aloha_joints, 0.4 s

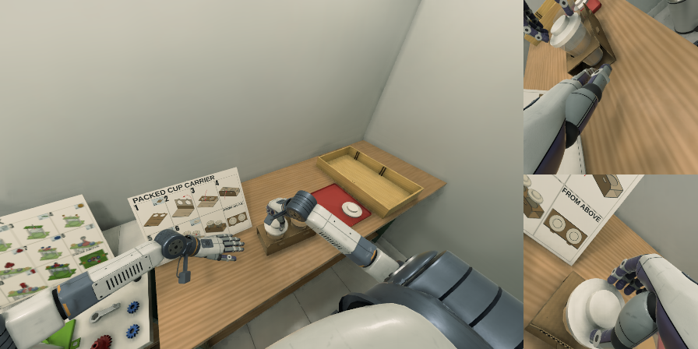R joints -2 37 -9 122 22 -75 26, 466 -284 1001, 0 0 -100, 100 0 0, 67, tips 15 5 124, 21 87 125, 4 87 125, -12 85 122, -27 87 109. L joints 60 25 -94 87 85 -40 -37, 457 -28 926, 0 0 -100, 3 100 0, 30, tips 55 -104 75, 27 -143 97, 4 -153 102, -18 -145 98, -40 -123 85. Torso joints 884. Base. Camera 124 -40 1605, 67 -36 -65, -47 -88 0
[1.042, 0.434, -1.640, 1.520, 1.477, -0.706, -0.644, 0.31, 0.055, -0.104, 0.075, 0.027, -0.143, 0.097, 0.004, -0.153, 0.102, -0.018, -0.145, 0.098, -0.040, -0.123, 0.085, -0.031, 0.648, -0.162, 2.125, 0.390, -1.308, 0.456, 0.70, 0.015, 0.005, 0.124, 0.021, 0.087, 0.125, 0.004, 0.087, 0.125, -0.012, 0.085, 0.122, -0.027, 0.087, 0.109, 0.884, 0.000, 0.000, 0.000]

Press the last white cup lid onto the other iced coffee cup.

[1.041, 0.433, -1.641, 1.520, 1.475, -0.705, -0.642, 0.31, 0.056, -0.103, 0.075, 0.027, -0.143, 0.097, 0.004, -0.153, 0.102, -0.018, -0.145, 0.098, -0.040, -0.123, 0.085, -0.023, 0.711, -0.084, 2.173, 0.491, -1.365, 0.444, 0.68, 0.015, 0.007, 0.124, 0.021, 0.087, 0.125, 0.004, 0.086, 0.125, -0.012, 0.087, 0.122, -0.027, 0.089, 0.110, 0.885, 0.000, 0.000, 0.000]
